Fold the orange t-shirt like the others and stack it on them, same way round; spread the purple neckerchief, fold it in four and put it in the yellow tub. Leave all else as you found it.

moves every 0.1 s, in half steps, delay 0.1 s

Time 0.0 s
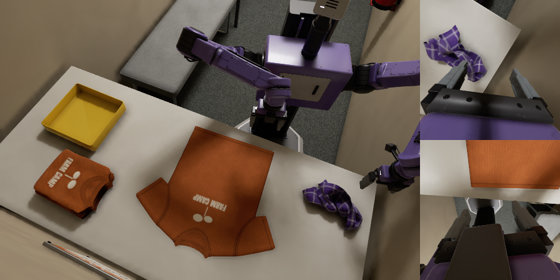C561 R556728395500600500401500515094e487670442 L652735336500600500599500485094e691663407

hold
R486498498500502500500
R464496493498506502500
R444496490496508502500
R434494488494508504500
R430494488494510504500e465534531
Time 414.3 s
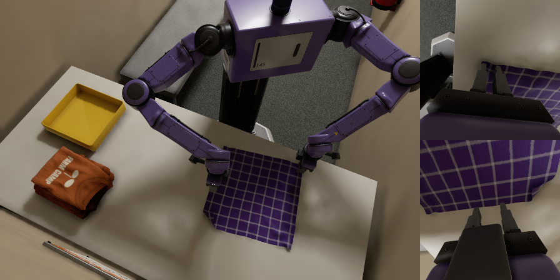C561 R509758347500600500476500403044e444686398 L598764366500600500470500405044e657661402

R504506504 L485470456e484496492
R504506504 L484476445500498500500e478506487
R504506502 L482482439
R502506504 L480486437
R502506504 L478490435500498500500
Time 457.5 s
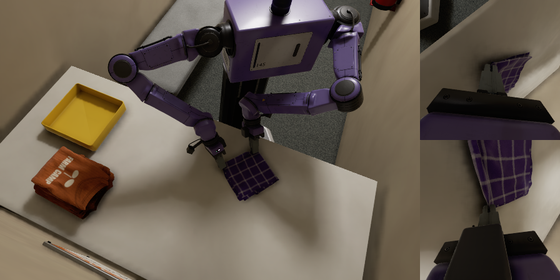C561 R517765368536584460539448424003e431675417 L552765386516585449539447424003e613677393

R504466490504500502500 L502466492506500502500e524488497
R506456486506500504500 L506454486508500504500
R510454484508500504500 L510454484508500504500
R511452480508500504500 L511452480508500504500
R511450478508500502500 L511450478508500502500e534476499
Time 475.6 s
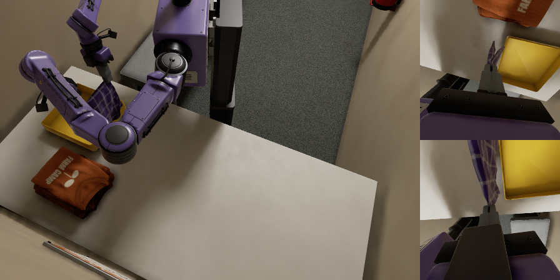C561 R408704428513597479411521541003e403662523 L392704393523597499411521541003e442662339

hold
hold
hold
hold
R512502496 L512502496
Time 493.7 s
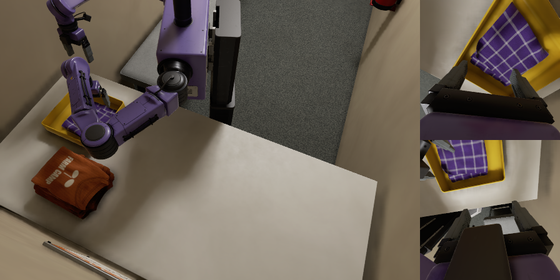C561 R367721474500599484409507542094e408682554 L383744429501600500400501493094e420686354

R508476510 L492424484
R508478508e504492504 L492426484e506472498
R508480508e504494506 L493430482
R506480508e504492506 L492432484
R506482508e504488506 L494434484
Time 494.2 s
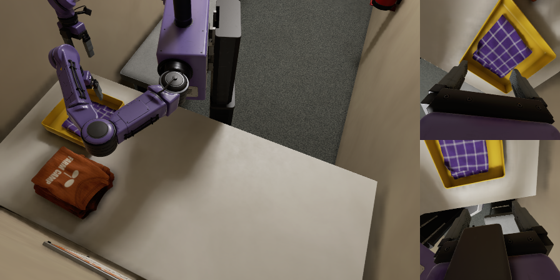C561 R369715476500599484409507542094e409679556 L381725424501600500400501493094e423677352

R506484506e504492506 L494436486
R506486506 L494442486498500500500
R506488504 L494450488
R504492504 L496468494
hold
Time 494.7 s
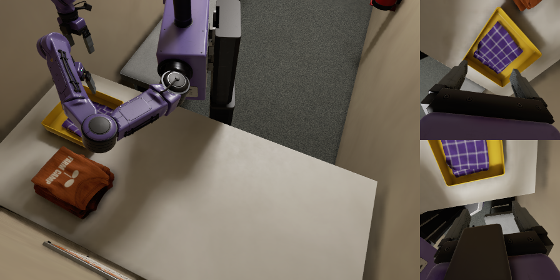C561 R370712477500599484409507542094e410677557 L380712422501600500400501493094e424671352

L500498500
hold
hold
hold
hold
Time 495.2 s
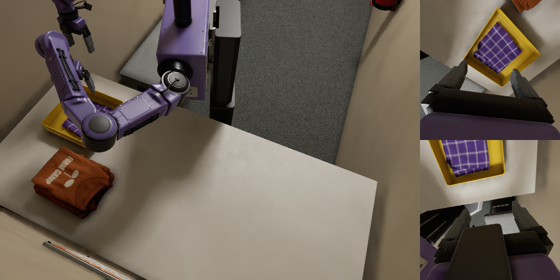C561 R370712478500599484409507542094e410677558 L380712421501600500400501493094e424671352

hold
hold
hold
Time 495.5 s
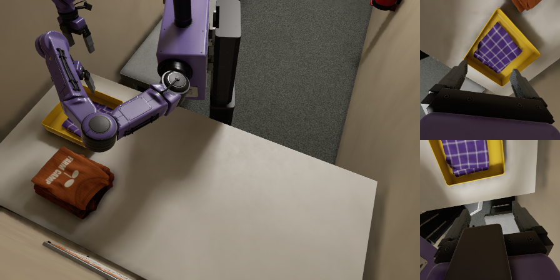C561 R370712478500599484409507542094e410677558 L380712422501600499400501493094e424671352

hold
hold
hold
hold
hold
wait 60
done
